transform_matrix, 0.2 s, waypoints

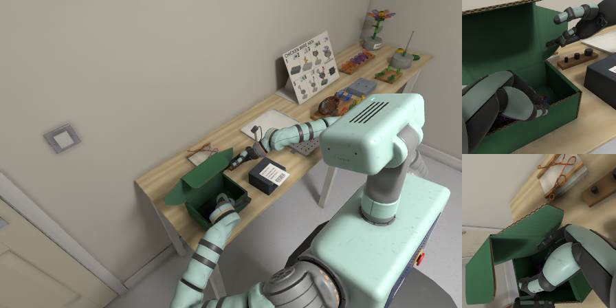R 546 6 970, -1 100 -1, 65 0 -76, 37, tips 12 5 104, 13 73 105, 6 36 63. L 455 77 897, 1 -58 -82, -100 -1 -1, 0, tips 10 -36 104, 15 -40 105, 6 -38 52. Base. Camera 15 403 1698, 56 -43 -71, -67 -74 -8
right matrix: 0.760 0.650 -0.006 0.546 0.012 -0.004 1.000 0.006 0.650 -0.760 -0.011 0.970; gripper: 0.037; thumb: 0.012 0.005 0.104; index: 0.013 0.073 0.105; middle: 0.006 0.036 0.063
left matrix: 0.002 -1.000 0.010 0.455 -0.816 -0.008 -0.578 0.077 0.578 -0.007 -0.816 0.897; gripper: 0.000; thumb: 0.010 -0.036 0.104; index: 0.015 -0.040 0.105; middle: 0.006 -0.038 0.052
base: 0.000 0.000 0.000

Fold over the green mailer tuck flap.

right matrix: 0.686 0.727 -0.026 0.545 0.054 -0.015 0.998 -0.018 0.726 -0.686 -0.050 0.970; gripper: 0.034; thumb: 0.011 0.008 0.104; index: 0.012 0.073 0.105
left matrix: 0.004 -1.000 0.005 0.455 -0.817 -0.006 -0.577 0.077 0.577 -0.002 -0.817 0.893; thumb: 0.019 -0.072 0.081; index: 0.023 -0.004 0.076; middle: 0.006 -0.038 0.053
